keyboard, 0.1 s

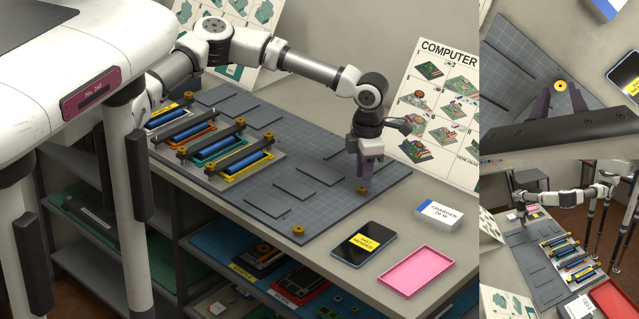R 268 1026 1511, 0 100 0, 15 0 -99, 35. Base. Camera 1929, -1 54 84, 100 2 0

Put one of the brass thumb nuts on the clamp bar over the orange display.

> a1 f5 s1
